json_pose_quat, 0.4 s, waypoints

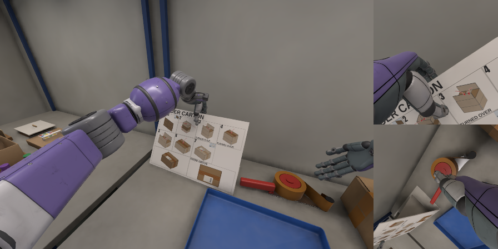R 658 -175 261, 2 99 -13, 26 -13 -96, 30, tips 56 103 74, 27 143 97, 4 153 102, -17 145 98. L 743 234 249, 16 -1 -99, -99 4 -16, 56, tips 15 -12 125, 21 -82 125, 4 -82 125, -12 -83 122. Base. Head 25 27. Camera 169 38 525, 81 37 -46, 42 -91 0
{"right": {"position": [0.658, -0.175, 0.261], "rotation": [0.652, -0.747, -0.090, -0.095], "gripper": 0.030, "thumb": [0.056, 0.103, 0.074], "index": [0.027, 0.143, 0.097], "middle": [0.004, 0.153, 0.102], "ring": [-0.017, 0.145, 0.098]}, "left": {"position": [0.743, 0.234, 0.249], "rotation": [0.057, -0.690, 0.720, -0.059], "gripper": 0.056, "thumb": [0.015, -0.012, 0.125], "index": [0.021, -0.082, 0.125], "middle": [0.004, -0.082, 0.125], "ring": [-0.012, -0.083, 0.122]}, "base": [0.000, 0.000, 0.000], "head": [0.428, 0.474]}

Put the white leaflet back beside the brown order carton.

{"right": {"position": [0.658, -0.175, 0.260], "thumb": [0.056, 0.104, 0.074], "index": [0.027, 0.143, 0.098], "middle": [0.005, 0.153, 0.102], "ring": [-0.017, 0.144, 0.098]}, "left": {"position": [0.743, 0.233, 0.249], "rotation": [0.056, -0.690, 0.720, -0.059], "gripper": 0.044, "thumb": [0.015, -0.017, 0.124], "index": [0.021, -0.076, 0.125], "middle": [0.004, -0.076, 0.125], "ring": [-0.012, -0.076, 0.122]}, "head": [0.427, 0.475]}
